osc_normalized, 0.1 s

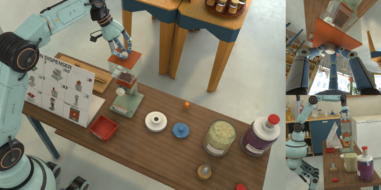R 529 -211 374, 2 -53 -85, 100 0 2, 18, tips 0 -30 148, 10 6 148, -8 5 148. Base. Camera -179 -622 1203, 53 24 -82, 44 -90 2

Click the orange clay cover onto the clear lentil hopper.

[0.000, -0.002, -0.026, 0.000, 0.000, 0.000, 0.96, 0.000, 0.000, 0.000, 0.000, 0.000, 0.000, 0.000, 0.000, 0.000, 0.000, 0.000, 0.000]
